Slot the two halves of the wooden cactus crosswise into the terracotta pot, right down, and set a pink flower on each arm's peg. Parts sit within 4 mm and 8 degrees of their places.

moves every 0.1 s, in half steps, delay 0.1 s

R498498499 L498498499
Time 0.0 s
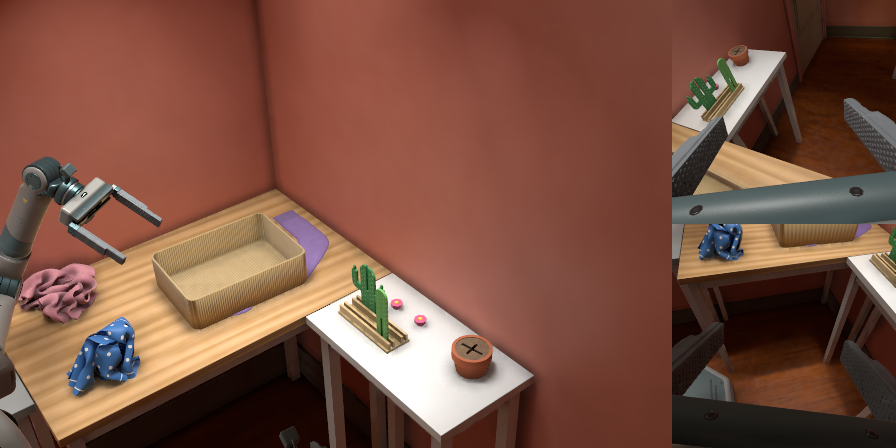C533 R459779494469553579595511530128e468813394 L379754627581548467458508410128e280793643

R498496499 L498496499
R498488499e501492503 L498488499e503490499
R498478499e501480503 L498478499e502480501
R498466499e500468500 L497464498e500466500
R497456498e502458501 L497454498e503458499
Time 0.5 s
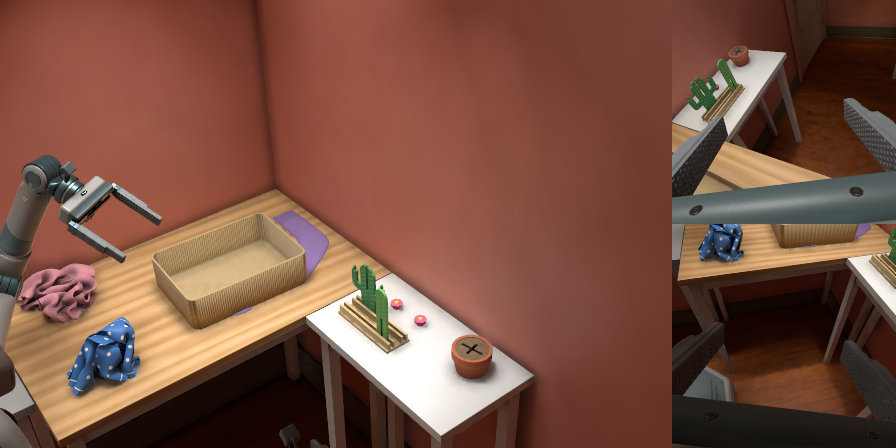C533 R459777494469553579595512530128e468811394 L379753627581548467458508410128e280792643

R498442499e504448505 L498442499e509450501
R498434499e504442508 L498434499e512442503
R498434499e504440505 L499436497e509440501
R498440499e502444504 L499440497e504444501
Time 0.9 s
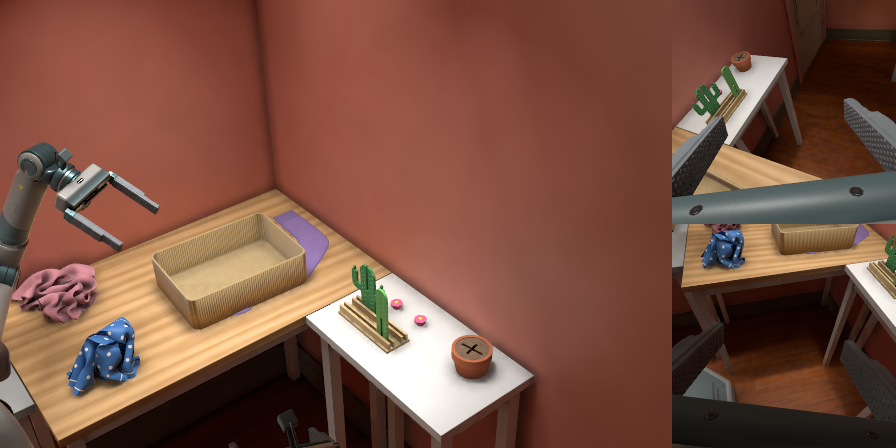C533 R459769494469553579595512530128e468803395 L379744627581548467458508410128e281783643

R499444497e502448501 L499444497e502446501
R499452497e501454503 L498450499e502454501
R498450499e501454503 L498450499e503454499
R498448499e501450503 L498448499e502450501
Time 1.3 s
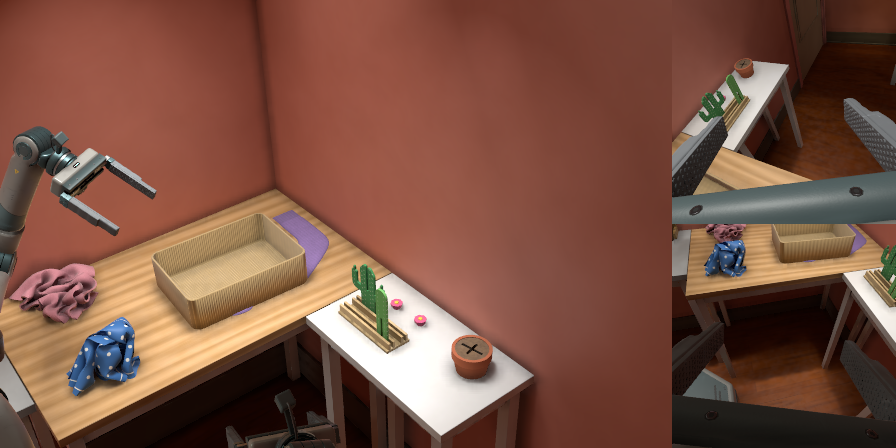C533 R459759494469553579595512530128e469794395 L379734627581548467458508410128e281774643

R498446499e500448500 L498446499e502448501
R497448498e500450500 L497448498e500450500
R498450499e499452502 L497450498e502452501
R498444499e501448503 L498444499e504448501
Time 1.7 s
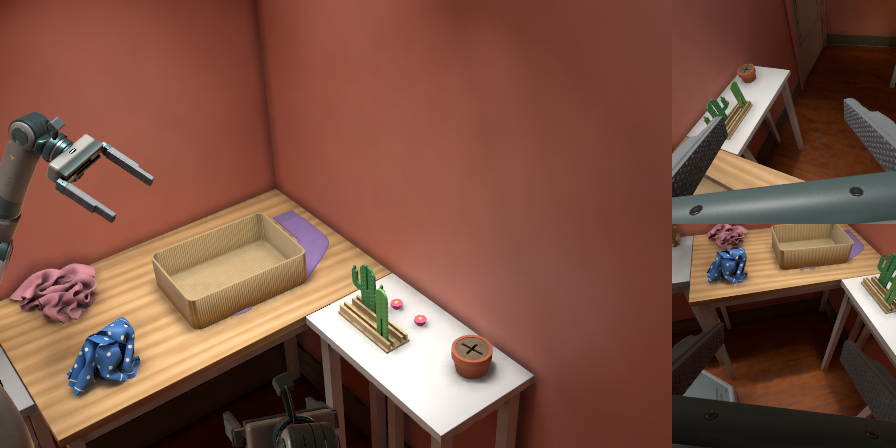C533 R459751494469553579595512530128e469785395 L379726627581548467458508410128e281765643

R498442499e501446503 L498442499e504444501
R498442499e501444503 L498442499e502442501
R497442498e501444503 L498440496e502442501
R497440498e501442503 L497440498e502442501
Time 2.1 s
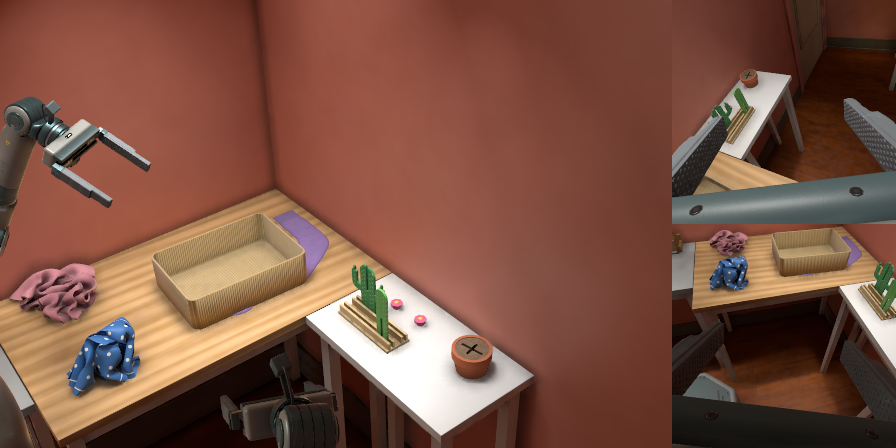C533 R459741494469553579595512530128e468776395 L379716627581548467458508410128e281756643

R498438499e502440504 L498438499e504442501
R499440497e502444501 L498442499e502444501
R499446497e501448503 L498446499e503448499
R499446497e501450503 L498446499e502448501
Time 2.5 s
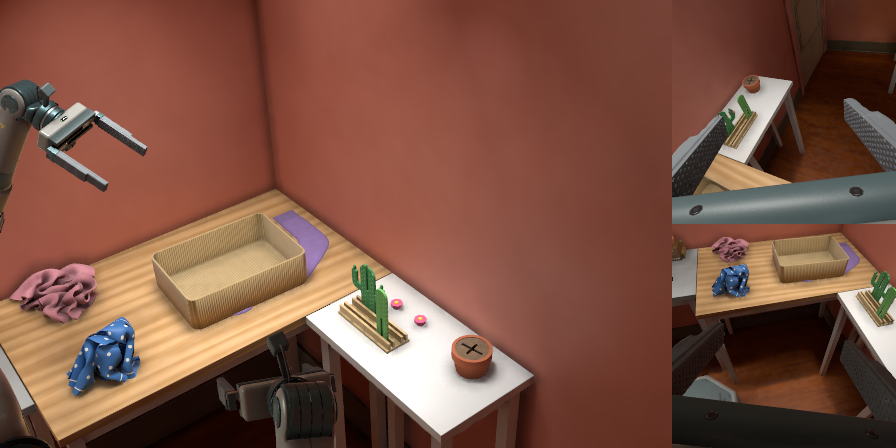C533 R459731494469553579595512530128e468766395 L379706627581548467458508410128e281746643

R498448499e500450500 L499448497e500448500
R498454499e498454499 L499454497e498454499
R497466498e497464498 L497466498e494464498
R497478498e497478498 L497478498e497476498
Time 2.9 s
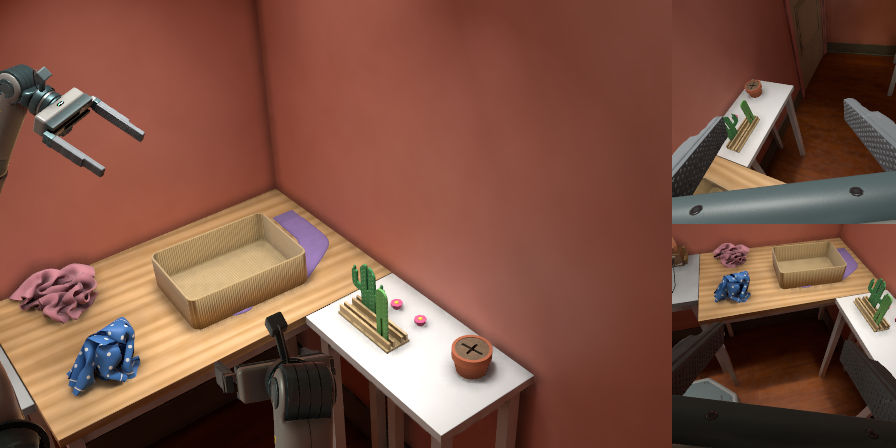C533 R459723494469553579595512530128e468757395 L379698627581548467458508410128e281738643

hold
R498496499
L498496499
hold
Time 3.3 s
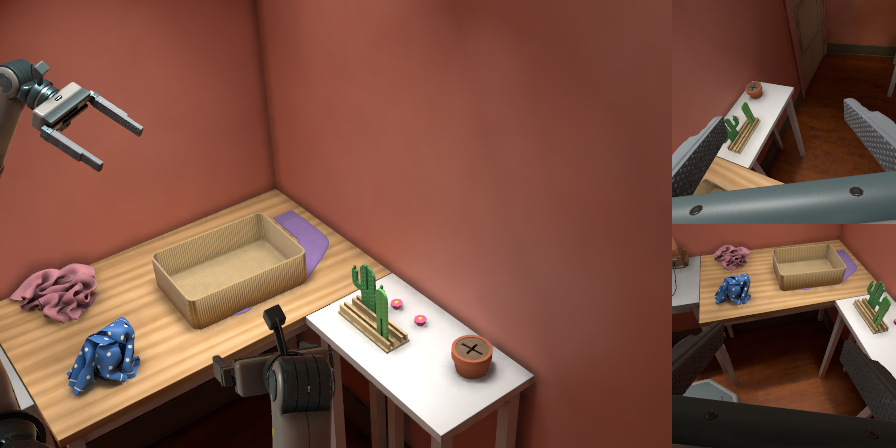C533 R459721494469553579595512530128e468754394 L379696627581548467458508410128e280735643

hold
hold
B502496500
B507486500
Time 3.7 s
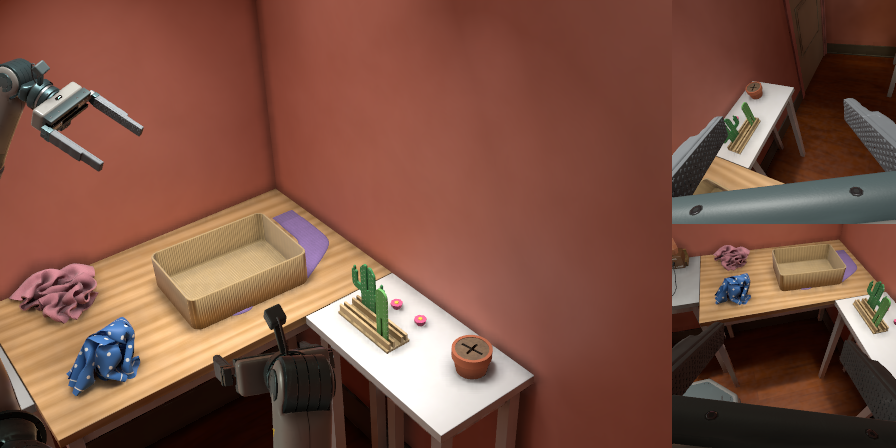C533 R459720494469553579595512530128e468754394 L379696627581548467458508410128e280735643

B514473500
B521461500
B525454500
B525452499
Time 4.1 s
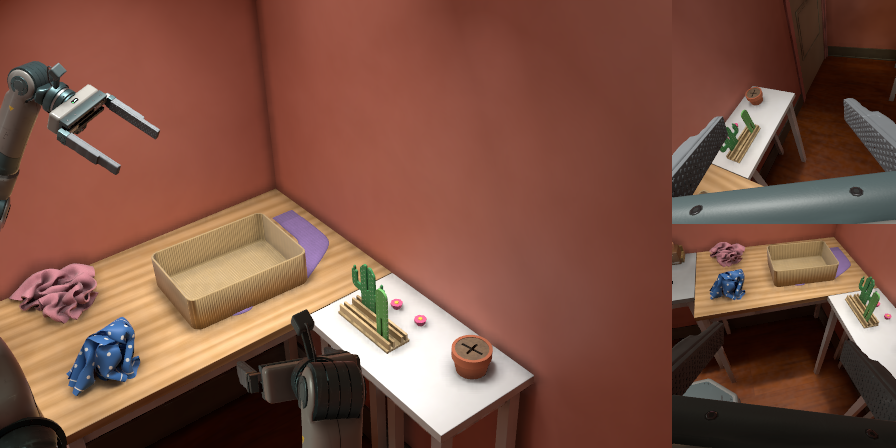C533 R472720488469553579595511530128e478754389 L392696622581548466458508410128e291735638

B522456499
B518465500
B511479500
B505493499
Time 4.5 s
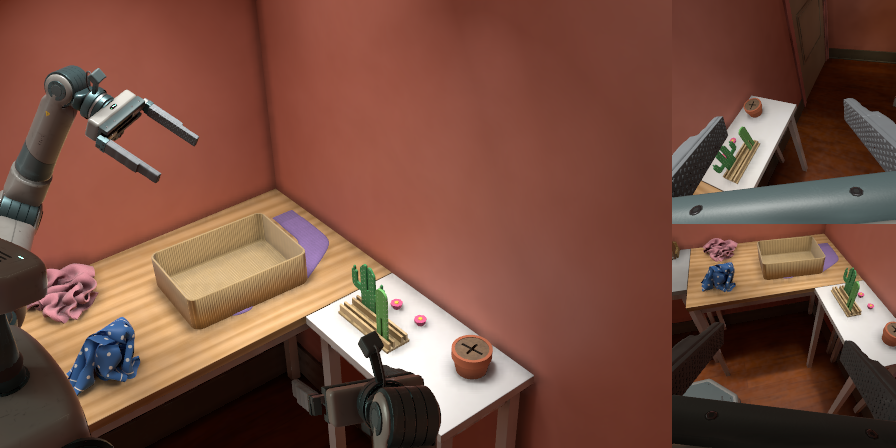C533 R491721478469553579595512530128e498754380 L412695612581549467458508410128e310735629

B507502495
B515506489
B525509482
B534511475
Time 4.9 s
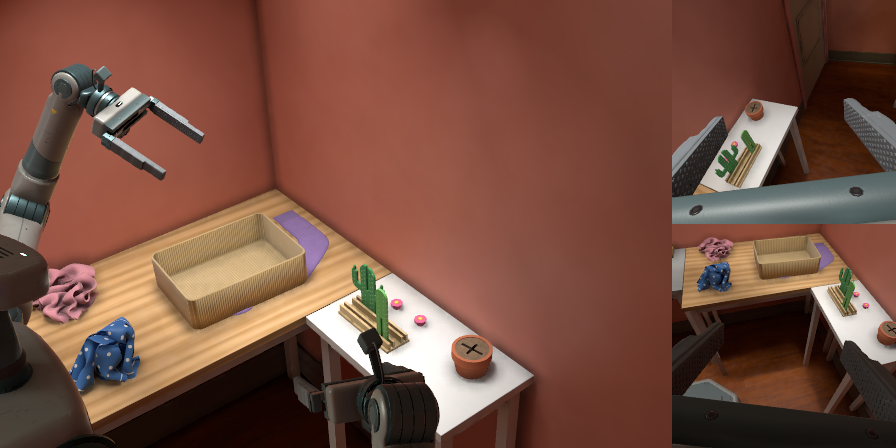C533 R492720479471553580596511527128e500754380 L415695615580548465456508411128e316735632

B543512469
B549514464
B554516461
B556517459
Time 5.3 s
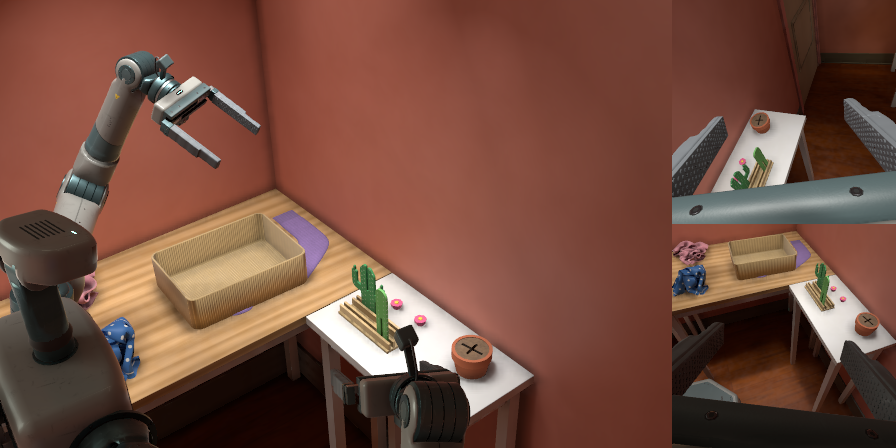C533 R507721482479553582598512518128e503754382 L445696624576548457447508415128e343735649

B558517457
B557517457
B555516459
B552515462
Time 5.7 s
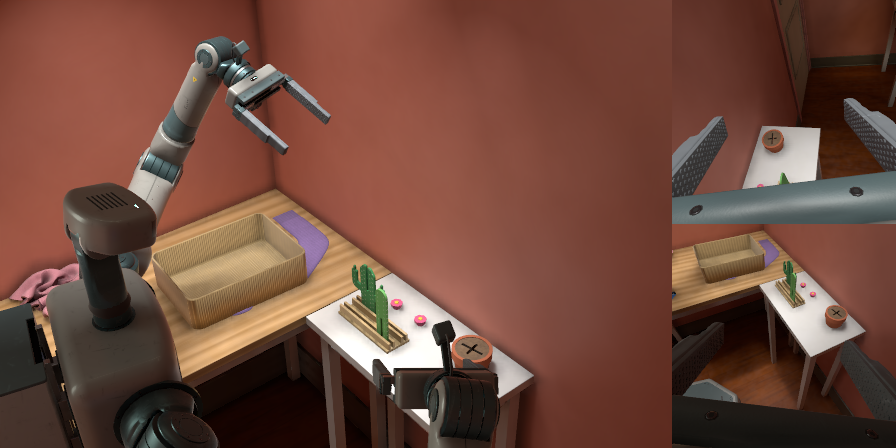C533 R523720484489553584599512505128e507754384 L480696633570548447437508423128e383735670

B547514466
B539512471
B530510477
B522507484
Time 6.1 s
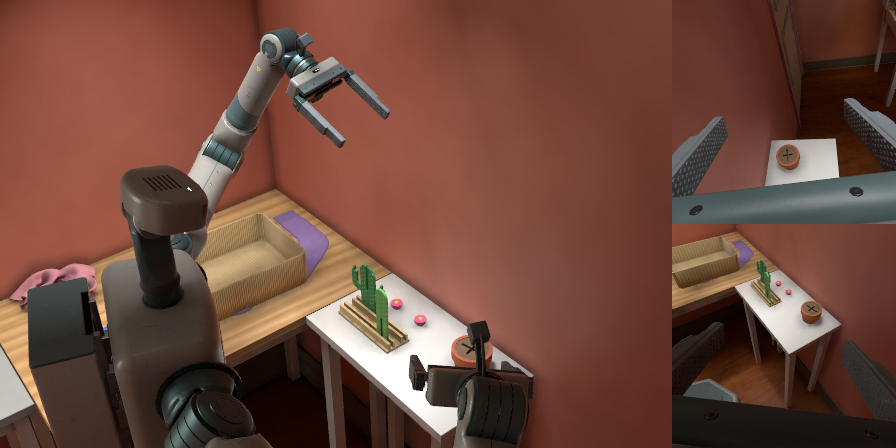C533 R537721483498553585599512495128e510754386 L508696636564548441429507430128e417734683

B512504491
hold
hold
hold
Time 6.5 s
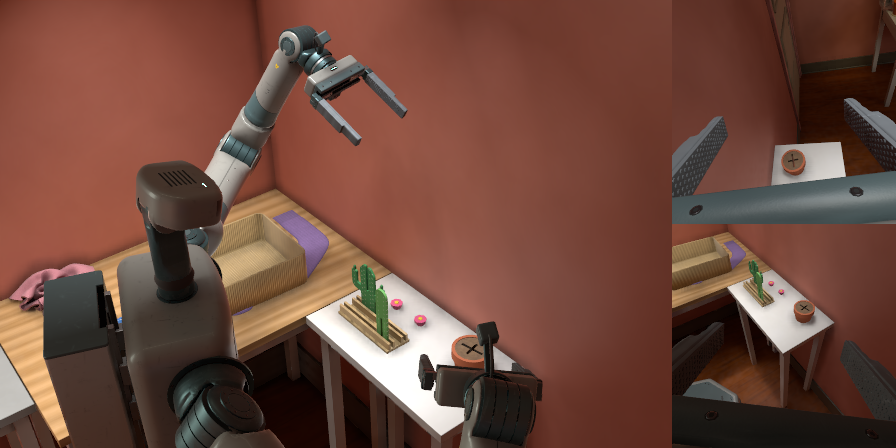C533 R539720483500553585599512493128e511754386 L514696636563548439428508431128e427734687

hold
hold
hold
hold
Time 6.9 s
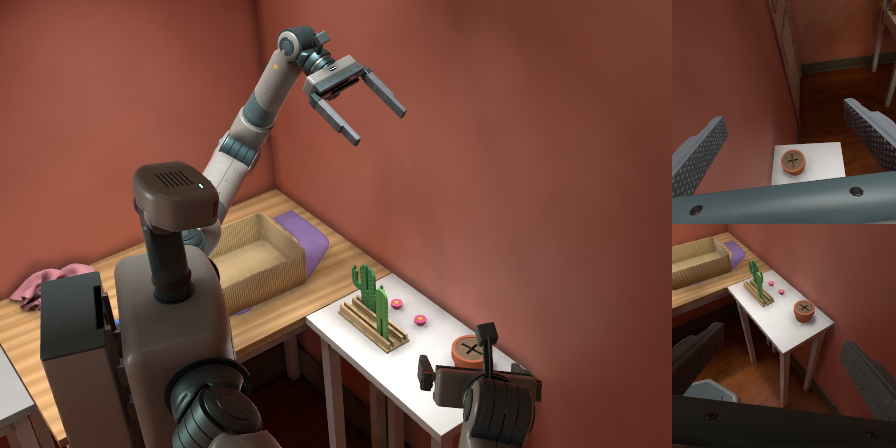C533 R539720483500553585599512493128e511754387 L514696636563548439428508431128e427735687

hold
hold
hold
hold
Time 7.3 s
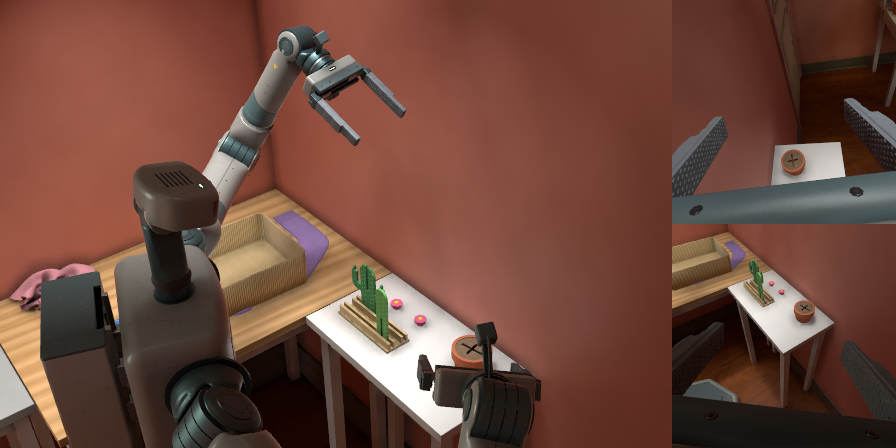C533 R539720483500553585599512493128e511754387 L514695636563548439428508431128e427735687

L495520504502500501460
L490542510502502504460
L485578522504502505460
L483604529504504508464
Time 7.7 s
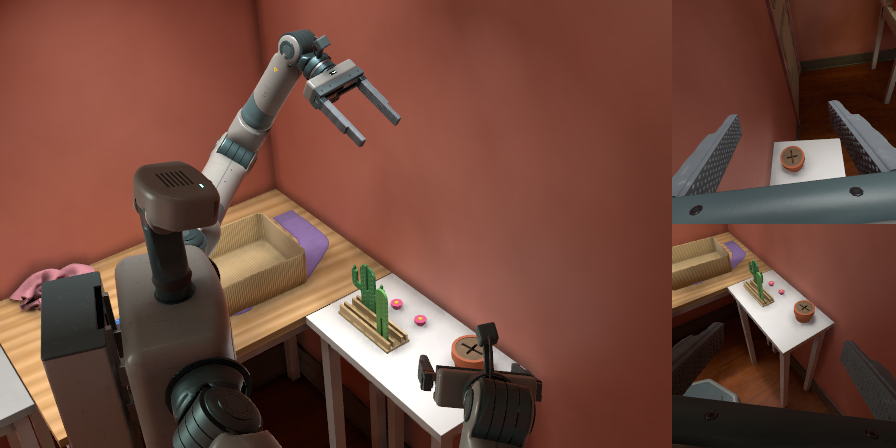C533 R539720482500553585599512493128e511754387 L513700637562550440428508431088e425736687

L481624535506504509500
L478632536508506510500
L477638538508506510500
L477638538509504511500
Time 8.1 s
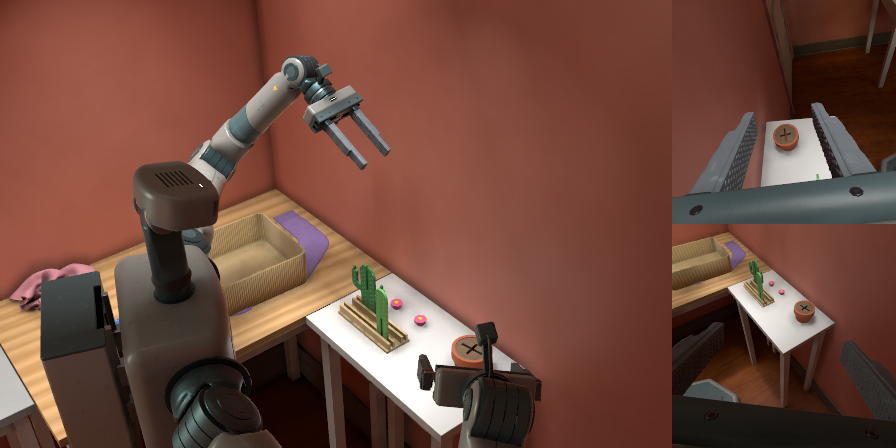C533 R539720483500553585599512493128e511754387 L510721643558554440425506434060e411741688

L477638538509504511500
L477638538509504511500
L477638538508504510500
L477638538508504510500
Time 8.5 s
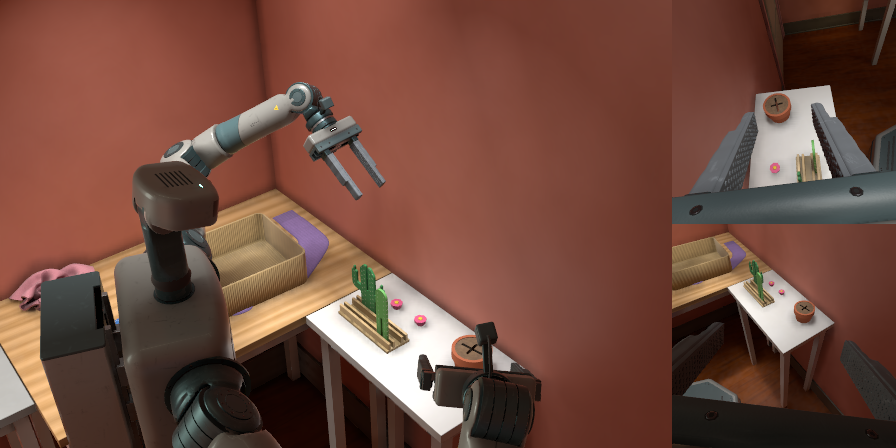C533 R539720483500553585599512493128e511754387 L507744650553561441423505436060e396740687

L477638538509504511500
L477638538509504511500
L477638538509504511500
L477638538508504510500
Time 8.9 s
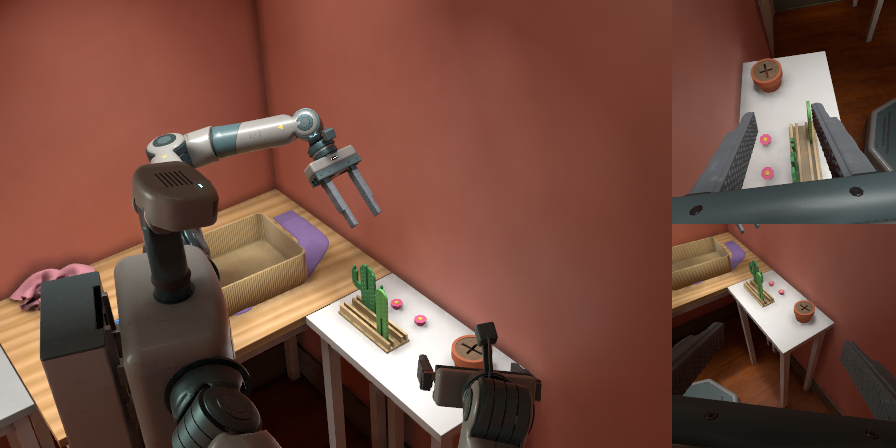C533 R539720483500553585599512493128e511754387 L504768656548566442421503438060e388734686

L477636538508506510500
L478628536508504510500
L480608530508504510500
L484582523
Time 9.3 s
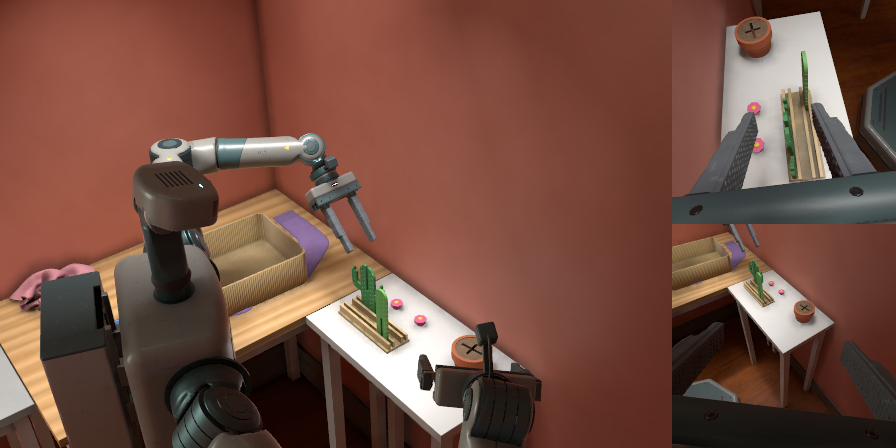C533 R539720483500553585599512493128e511754387 L501791662542571443420500440060e388737686

L489548512505502503500
hold
hold
hold
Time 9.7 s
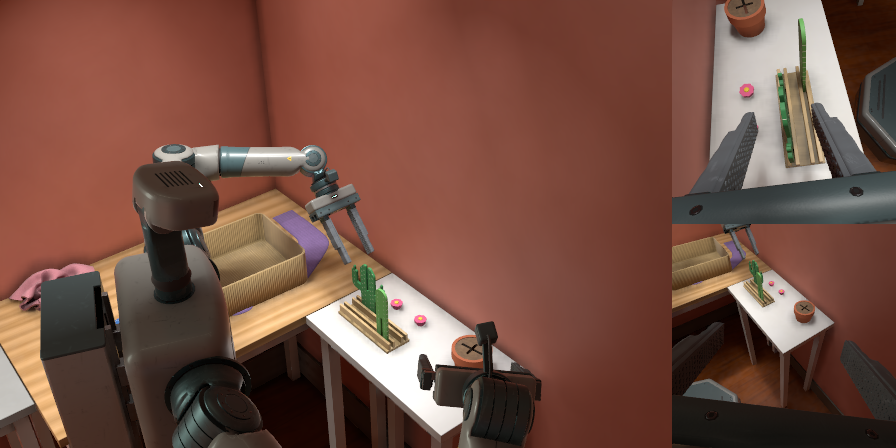C533 R539720483500553585599512493128e511754387 L499799665540573444419500441060e389741686

hold
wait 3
L497496498
hold
hold
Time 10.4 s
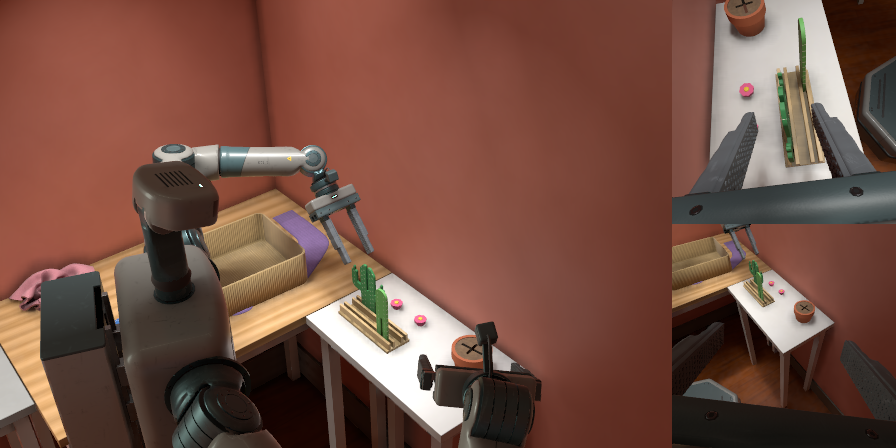C533 R539720483500553585599512493128e511754387 L499799665540573445419500441060e389741686

hold
L505510489
L513526480500500500468
L521540469
L526546465e526550498
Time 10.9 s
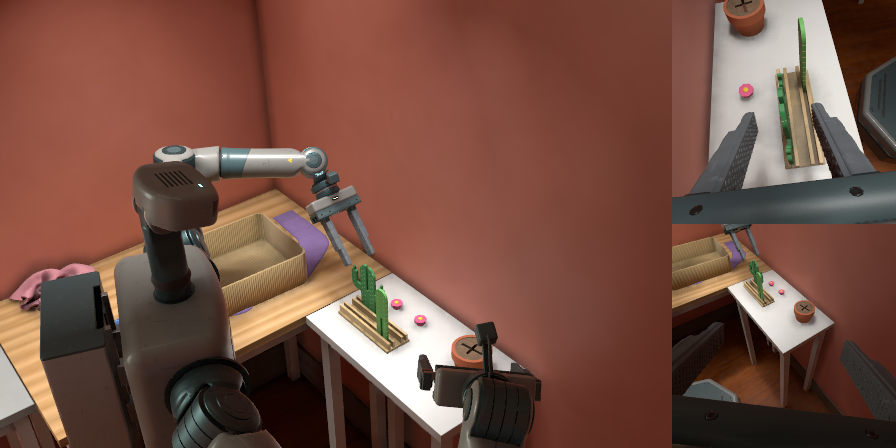C533 R539720483500553585599512493128e511754387 L500801663540573445419500441059e390743686

L525546464e524546497
L522540467
L514528476
L507516486
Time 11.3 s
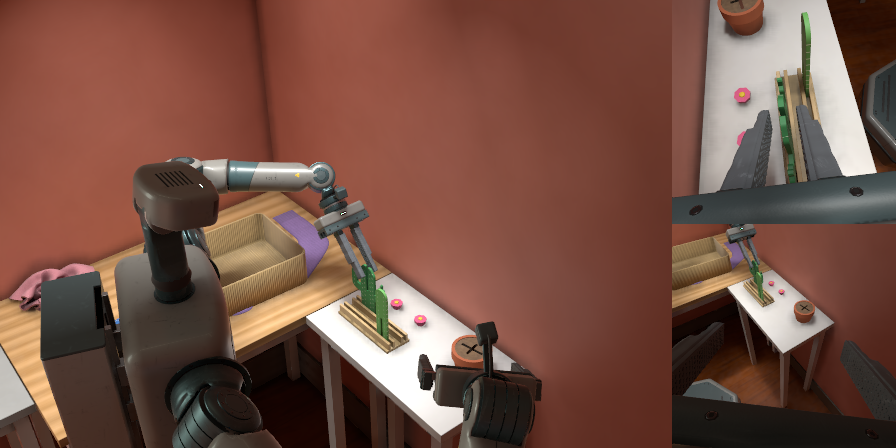C533 R539720483500553585599512493128e511754387 L505809658540573445419500441028e393750686

hold
hold
hold
L498498499500500500472
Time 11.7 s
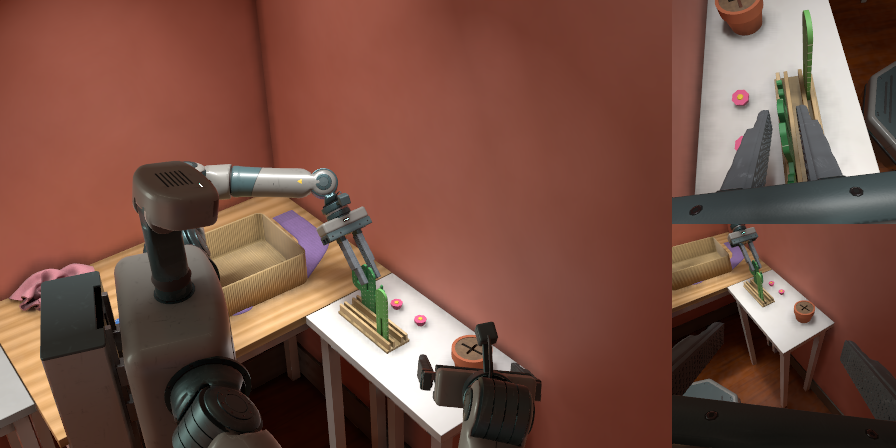C533 R539720483500553585599512493128e511754387 L506811656540573445419500441028e394753685

hold
hold
hold
L498494499
L498476499
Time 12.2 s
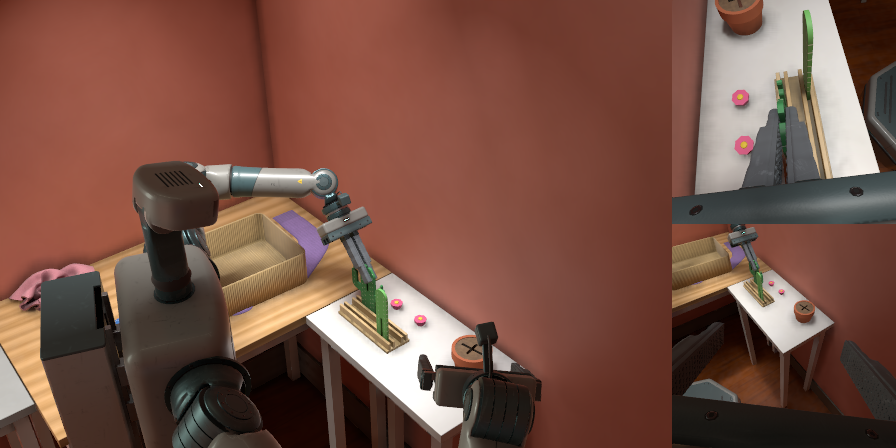C533 R539720483500553585599512493128e511754387 L506811656540573445419500441006e394753685

L499454497
L510432490500498500500
L526420479
L560434461500494500500
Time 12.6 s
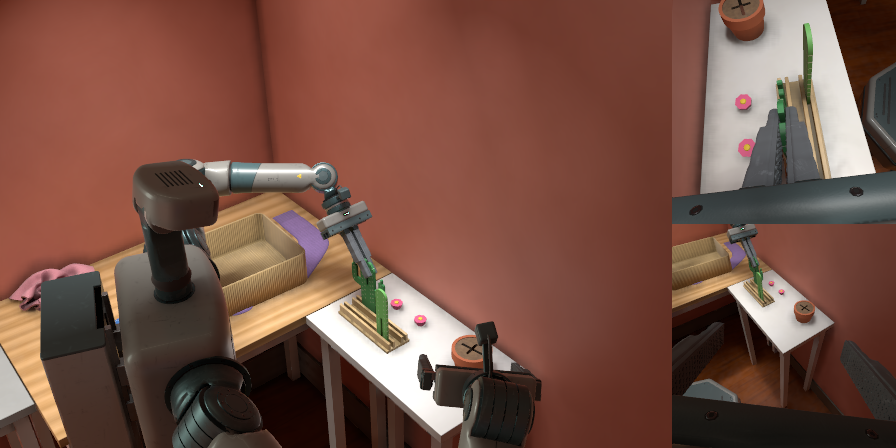C533 R539720483500553585599512493128e511754387 L506805656540573445419500441006e394751686

L590456442500492500500
L612476428500488500500
L621482425499488497500
L622482423499488497500
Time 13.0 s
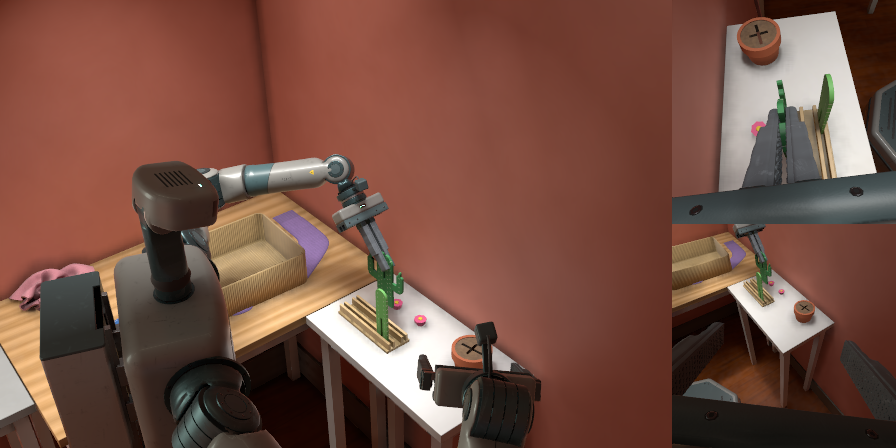C533 R539720483500553585599512493128e511754387 L519797648542573446422499438006e407759685

L619482424501488498500
L619482424501488498500
L618484423501488498500
L617484424501488498500
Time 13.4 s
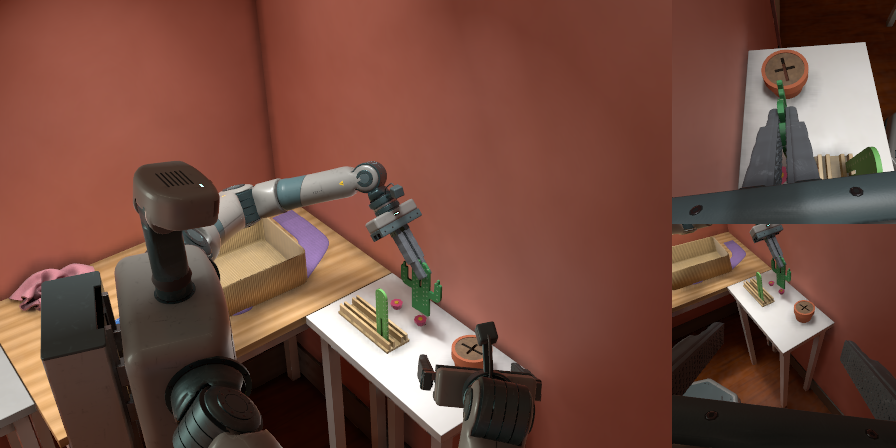C533 R539720483500553585599512493128e511754387 L540794635545573449426499433006e428768680

L612484428501488498500
L594486440501490498500
L569488455498492499500
L540494474
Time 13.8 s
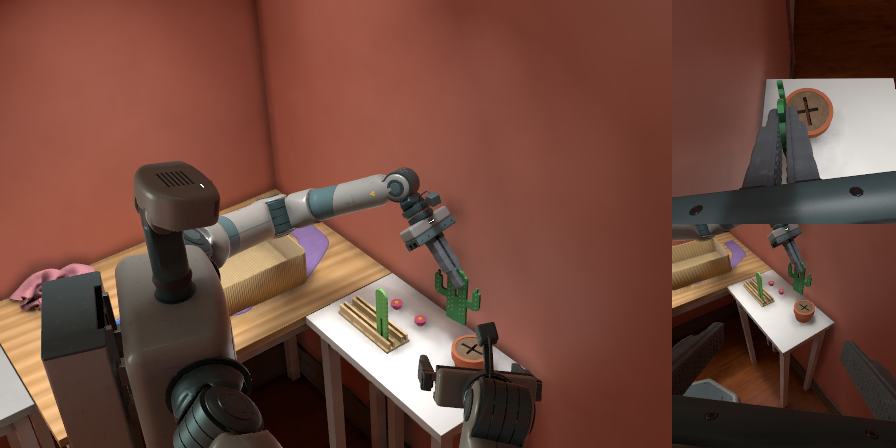C533 R539720482500553585599512493128e511754386 L559792623548574453430500428006e448772673

hold
hold
hold
L497498501501500498500
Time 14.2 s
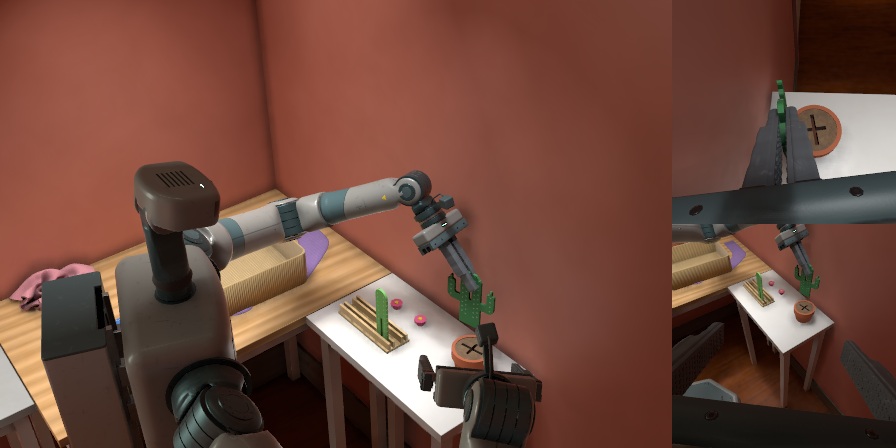C533 R539720482500553585599512493128e511754386 L565792620550573453432499427006e453772670

hold
hold
hold
hold
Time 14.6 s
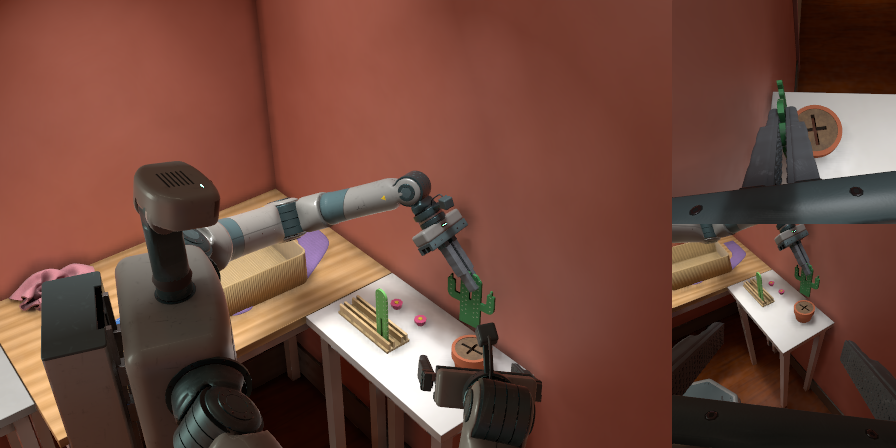C533 R539720482500553585599512493128e511754386 L565792620550573453432500427006e453772670

hold
L498498503
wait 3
L496500481
L498504457
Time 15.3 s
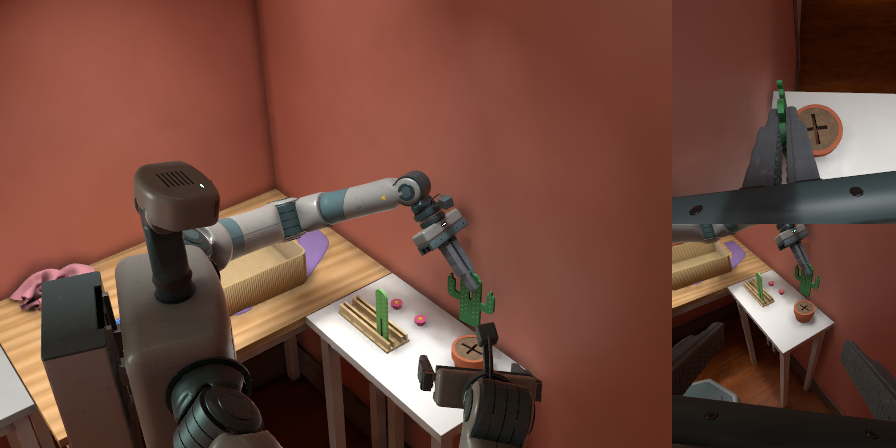C533 R539720482500553585599512493128e511754386 L565792620550573453432500427006e453772670

L497508433
L497508423
L496512435
L497514454
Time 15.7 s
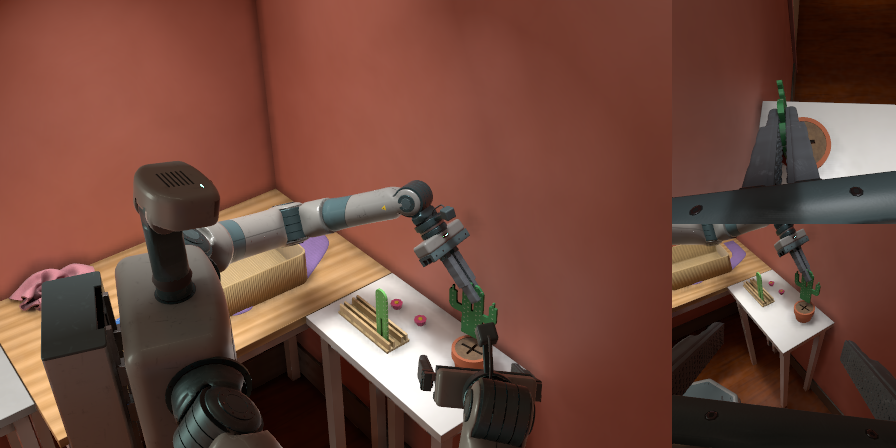C533 R539720482500553585599512493128e511754386 L565793609550573454432500427006e455774668

L495520475
L497522491
L497518498
L497510501
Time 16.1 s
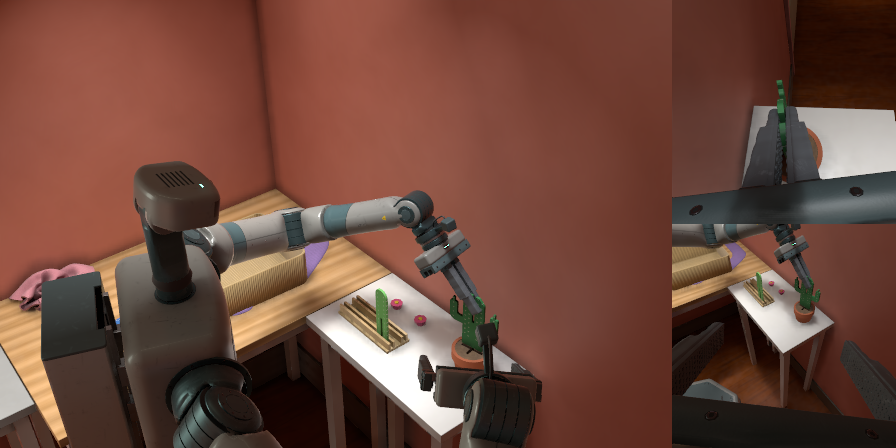C533 R539720482500553585599512493128e511754386 L564797605550573453432500427006e456776666

L497504498
L493500496
L492500494
L492500494
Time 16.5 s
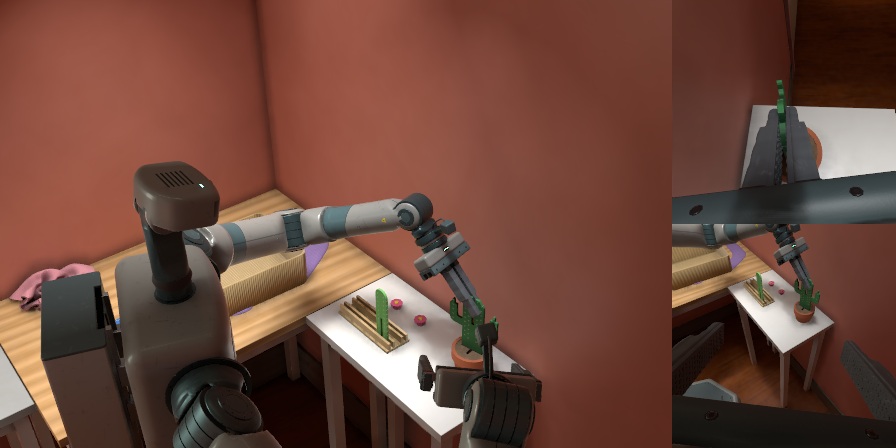C533 R539720482500553585599512493128e511754386 L564798605550573454432501427006e456777666

L496500499499500502500
L501500503
L503500507
L504500508
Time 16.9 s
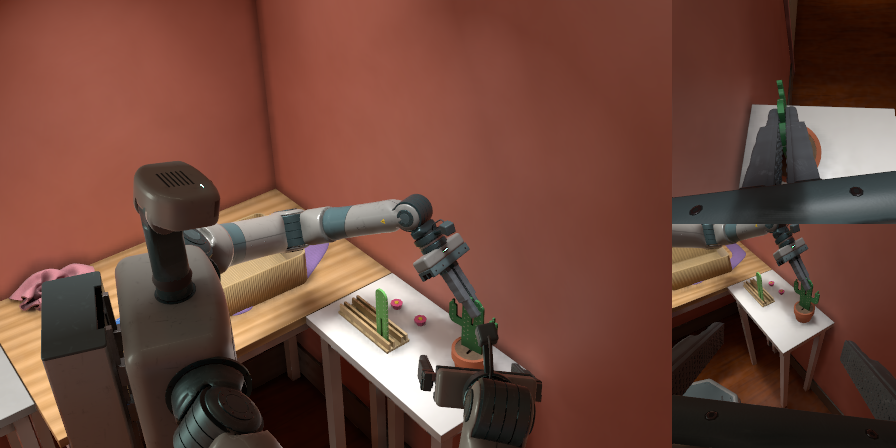C533 R539720482500553585599512493128e511754386 L564798605550573454432500427006e456777666

L502500504
L497500501
L496500499
L496500499
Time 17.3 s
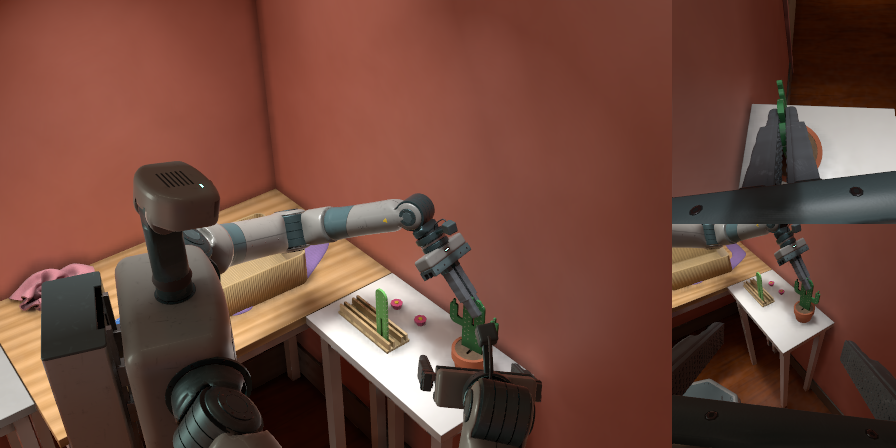C533 R539720482500553585599512493128e511754386 L564798605549573453432499427006e456777666

hold
hold
L497506501
L497514501
L497520501
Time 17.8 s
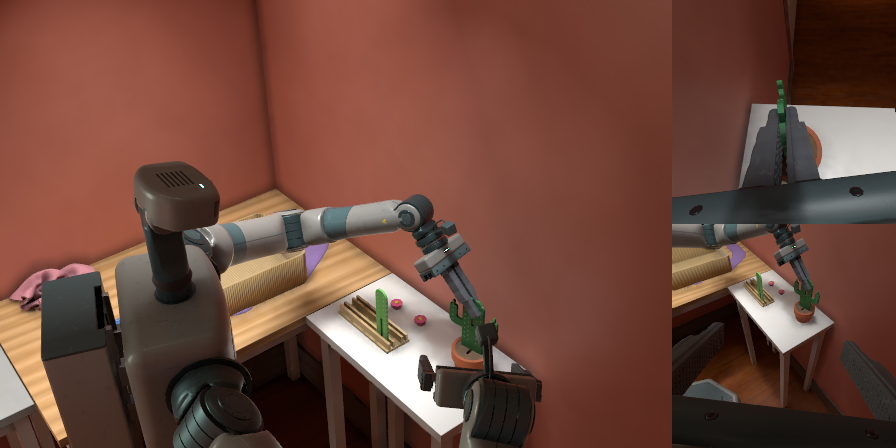C533 R539720482500553585599512493128e511754386 L564799605550573453432500427006e456777666

L497518501
L497514501
L497508501500500500530
hold
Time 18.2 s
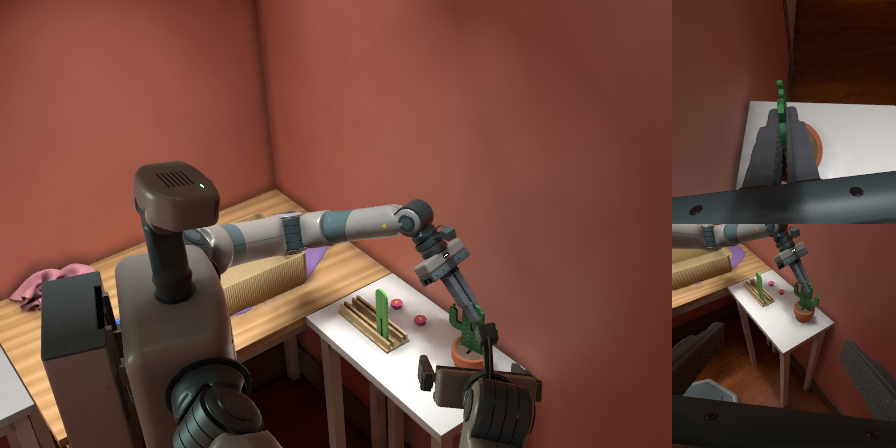C533 R539720482500553585599512493128e511754386 L564802605550573453432500427006e455779666

hold
hold
R498500503500500500460 L496496502
R495508518498498499460 L489482509
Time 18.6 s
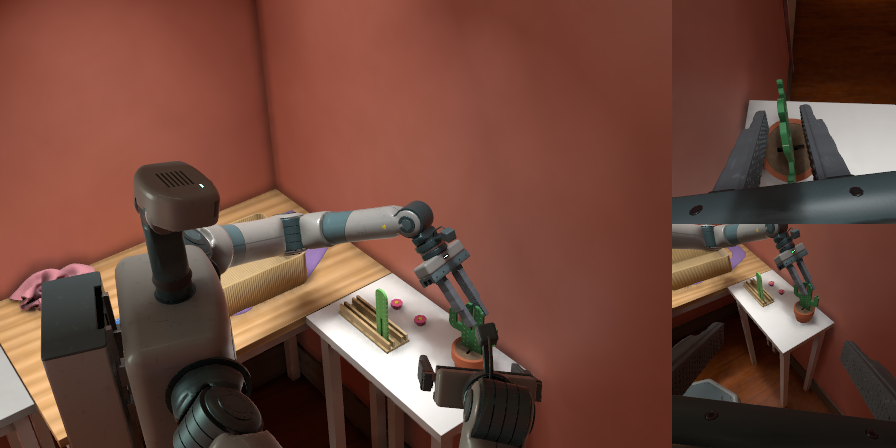C533 R539720482500553585599512493128e511754386 L564803605550573453432500427036e455779666

R490520539498494499460 L477466520501500498525
R486536568497490498462 L466442532
R483550593498486496500 L458420537500500500500
R481560610498484496500 L466396532
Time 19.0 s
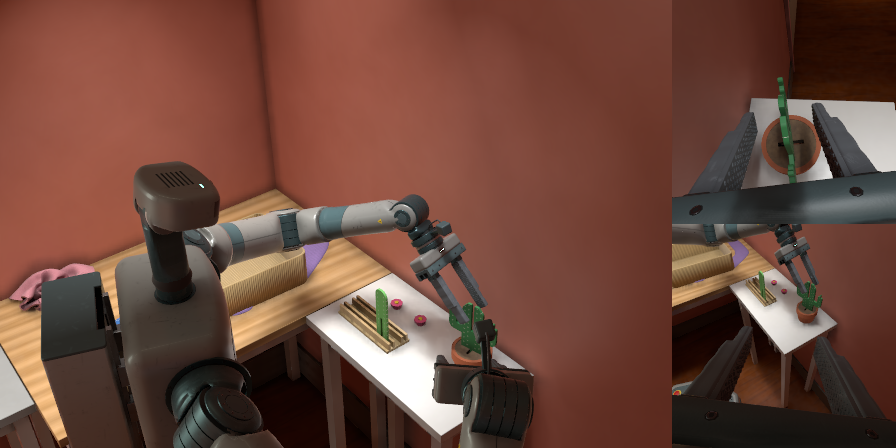C533 R538724488498554584599511496053e514756389 L561798607550573454432500427061e453777668

R479566616496484495500 L473378525499496502500
R480568619496484495500 L471372531500490500500
R480568619496484495500 L460378548500480500500
R477568620496482495500 L444392568498472499500
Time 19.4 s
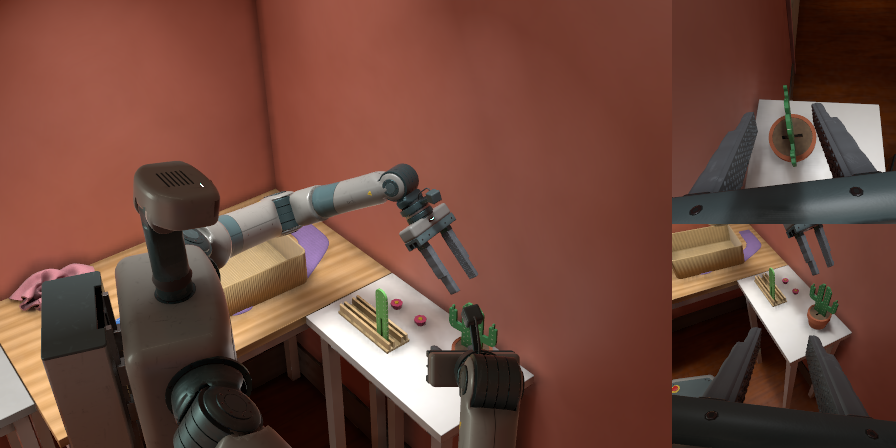C533 R536735507491556582599509505050e523762401 L556780613551573455434500425061e451767673

R476566621496482495500 L433412585498464499500
R477566620496482495500 L422446597498460499500
R479568621496484495500 L418482604500456500500
R480568619496484495500 L419524602500458500500
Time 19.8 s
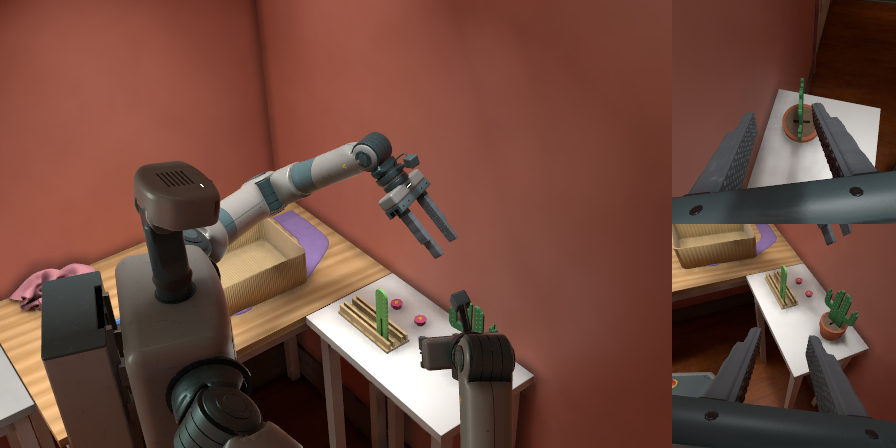C533 R532746527484558580599507515050e531769418 L546764626559573465449500414061e440758680

R480568619498484496500 L423556595500460500500
R481568617498484496500e519546614 L431584584500464500500
R481570617496484495500 L438600574500468500500
R481570617496484495500 L445612564500472500500
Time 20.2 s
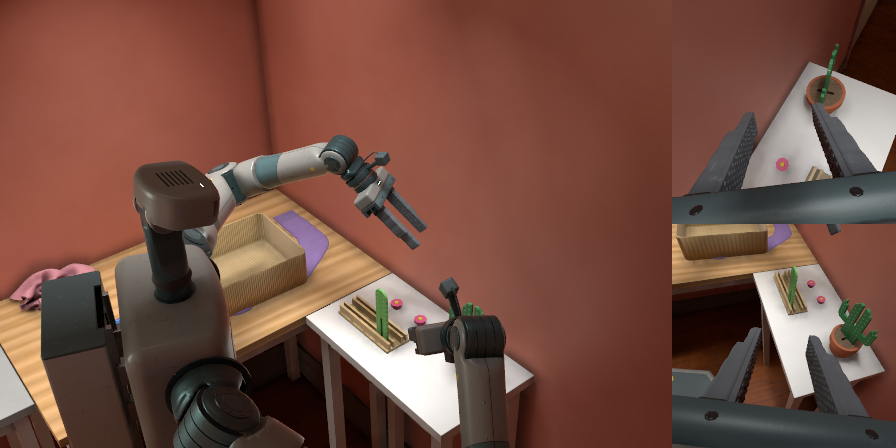C533 R529758548477560576597505525050e536776436 L533772643566572480472500404061e416755686

R482570616496484495500 L450616560501474498500
R482568616496484495500 L454620553501476498500
R482568616496484495500 L456624547500480500500
R484568617496484495500 L458626544500480500500
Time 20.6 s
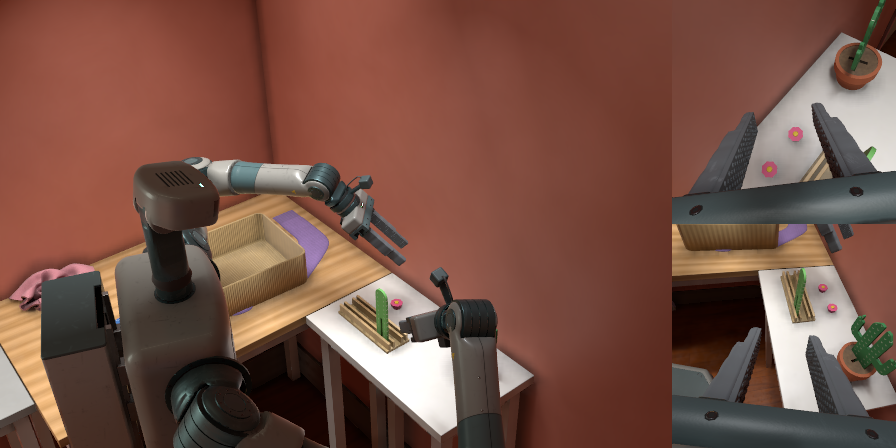C533 R526770568471563572594503535050e537782455 L525791654569572491488500401061e398750686

R484570617496484495500 L461628544500482500500
R484570617496484495500 L463626540500482500500
R482568616496484495500 L466620535500484500500
R482568616496484495500 L471600529502486501500
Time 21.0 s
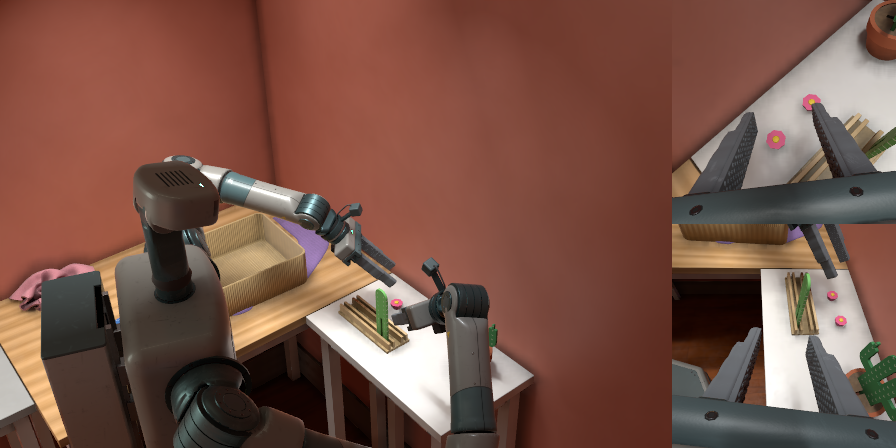C533 R523782588465566567590502544050e536785473 L519813662569572499498499400061e391749686

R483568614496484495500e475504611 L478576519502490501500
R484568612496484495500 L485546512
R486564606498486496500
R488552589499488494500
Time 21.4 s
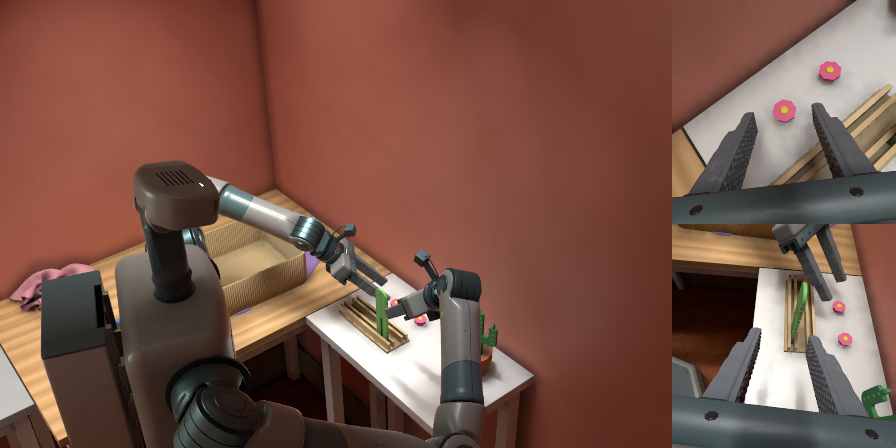C533 R519794609460568561584502554050e532785492 L515828666569572503505500400061e390753685

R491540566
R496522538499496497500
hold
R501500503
